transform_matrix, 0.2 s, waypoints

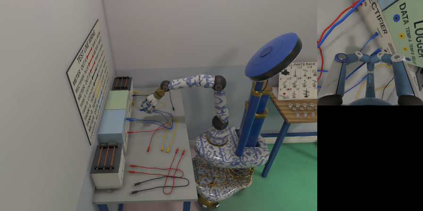R 590 -47 122, 61 -1 -79, 38 -87 30, 0, tips 0 -9 133, 6 3 130, -7 5 133. Base. Camera 474 1165 1134, 1 -78 -63, -100 1 -3
matrix: 0.694 0.382 0.610 0.590 0.487 -0.874 -0.006 -0.047 0.530 0.301 -0.793 0.122; gripper: 0.000; thumb: 0.000 -0.009 0.133; index: 0.006 0.003 0.130; middle: -0.007 0.005 0.133
base: 0.000 0.000 0.000

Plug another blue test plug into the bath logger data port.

matrix: 0.640 0.442 0.628 0.615 0.543 -0.839 0.036 -0.015 0.543 0.318 -0.777 0.131; thumb: 0.000 0.000 0.127; index: -0.002 -0.002 0.124; middle: 0.005 -0.003 0.123
